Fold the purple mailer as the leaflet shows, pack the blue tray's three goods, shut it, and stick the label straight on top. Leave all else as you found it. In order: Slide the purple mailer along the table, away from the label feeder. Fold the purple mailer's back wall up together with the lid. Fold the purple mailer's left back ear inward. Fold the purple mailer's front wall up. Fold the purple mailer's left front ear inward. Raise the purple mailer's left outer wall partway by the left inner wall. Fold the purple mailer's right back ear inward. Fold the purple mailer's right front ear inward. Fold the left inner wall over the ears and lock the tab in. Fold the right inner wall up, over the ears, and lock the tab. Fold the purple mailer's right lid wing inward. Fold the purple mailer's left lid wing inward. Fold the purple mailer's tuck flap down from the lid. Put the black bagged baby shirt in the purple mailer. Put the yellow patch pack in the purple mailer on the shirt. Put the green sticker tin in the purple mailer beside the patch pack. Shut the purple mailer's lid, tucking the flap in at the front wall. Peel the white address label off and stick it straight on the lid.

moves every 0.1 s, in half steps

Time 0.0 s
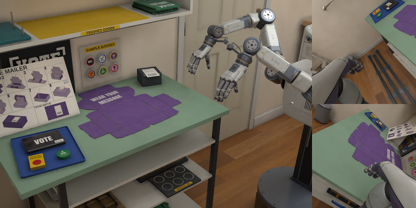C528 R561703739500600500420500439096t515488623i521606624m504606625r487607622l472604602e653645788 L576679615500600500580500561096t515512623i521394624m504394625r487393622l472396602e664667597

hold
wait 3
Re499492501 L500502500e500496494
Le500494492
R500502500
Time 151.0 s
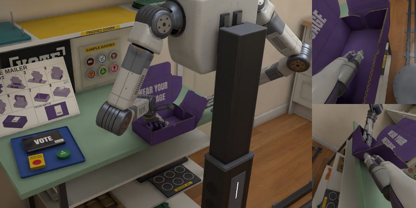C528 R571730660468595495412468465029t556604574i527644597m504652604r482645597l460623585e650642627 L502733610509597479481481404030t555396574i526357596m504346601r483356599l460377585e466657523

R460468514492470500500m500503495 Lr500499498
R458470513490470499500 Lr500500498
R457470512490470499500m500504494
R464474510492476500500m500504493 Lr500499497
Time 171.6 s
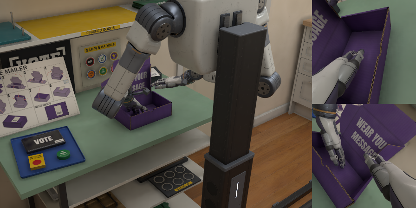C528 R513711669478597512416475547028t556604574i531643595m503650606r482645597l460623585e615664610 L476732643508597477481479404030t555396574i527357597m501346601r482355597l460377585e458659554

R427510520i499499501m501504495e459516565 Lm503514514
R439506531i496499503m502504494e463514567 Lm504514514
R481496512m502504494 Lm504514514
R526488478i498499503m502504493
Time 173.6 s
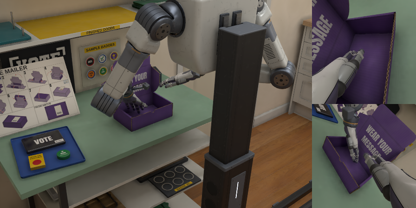C528 R527701655490600502408490537029t556604574i527643597m504653602r482645597l460623585e633657617 L475727645508596472481474405023t555396574i527357597m507360615r482355597l460377585e456658556

R479504499486480479500 L494436456507498501500m499497498
R477504498486480479500 L490434428514494502500m498488489
R475504501488480478500 L485438419520494502500m497486487
R469508504488478478500 L473448420521490503500
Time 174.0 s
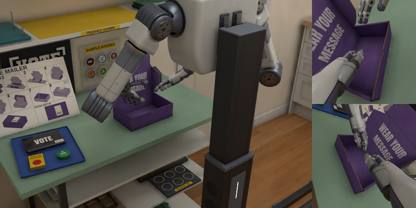C528 R523702655506600493403508524029t556604574i527643597m504653602r482645597l460623585e624661631 L473714632507598484485485402029t555396574i527357597m505348604r482355597l460377585e451654539

R465514509486480479500 L454468423523488502500m499496496
R458524513486482479500 L442486425523486505500
R448542518489486482500 L433496425524484506500m500499499
R442556522491490486500 L432498426524484506500m500498498
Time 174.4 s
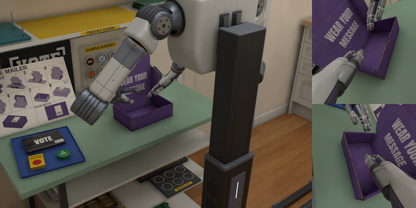C528 R514709658521597486403523511029t556604574i527643597m504653602r482645597l460623585e608664642 L461711617505600501496501400030t555396574i527357597m504346602r482355597l460377585e448643516

R442566525493494490500 L429500429524484506500
R449566523495496493500 L429500432524482506500
R465562517 L431500434524482506500
R482556508 L435496465519484506500
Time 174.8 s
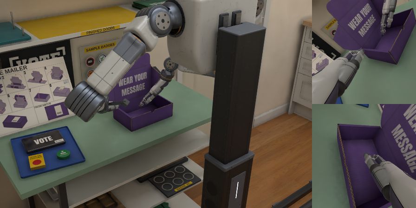C528 R506720661526595484404528508029t556604574i527643597m504653602r482645597l460623585e595665645 L448711606500599517506516402030t555396574i527357597m504346601r482355597l460377585e449630500

R494550503500500500500 L440492527512486505500
R500546500 L443488583506486503500
R504544501 L444486609504488501500
R507542501 L452488608503488500500
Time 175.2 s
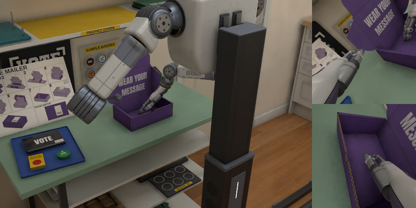C528 R505731662526595483404527508030t556604574i527643597m505655600r482645597l460623585e593666644 L434708620496597523516523404030t555396574i527357597m504346601r482355597l460377585e448636507

R511538497 L469488599503490500500
R517534494 L499490575501492501500
R514528494m497496505 L533494538
Rm497496506 L555502505
